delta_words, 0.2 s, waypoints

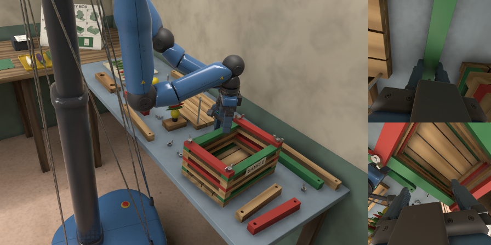R 192 641 999, 0 100 0, 2 0 -100, 94. L 212 811 1181, 0 100 0, 57 0 -82, 29. Base. Camera 843, 4 55 84, 100 -7 0

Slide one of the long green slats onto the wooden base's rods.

R away 1 L up 90 away 10 cw 1 close 29 B500501500
